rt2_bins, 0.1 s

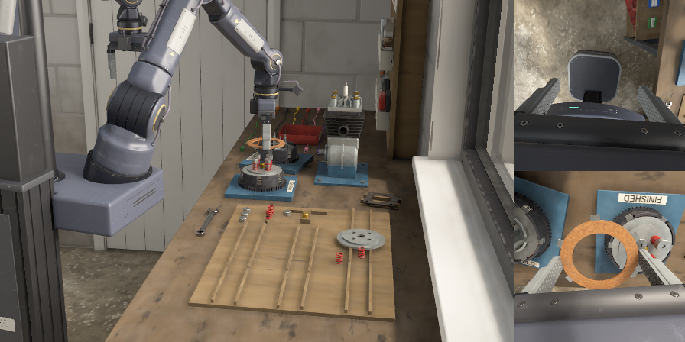R 450 -392 123, -1 0 -100, -94 -33 1, 106. L 377 -20 291, 0 0 -100, 0 -100 0, 110. Base. Camera -1390 -1011 668, 90 31 -31, 33 -94 0

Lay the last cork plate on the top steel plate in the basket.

0 146 132 129 128 128 131 32 128 128 128 128 128 128 0 128 128 128
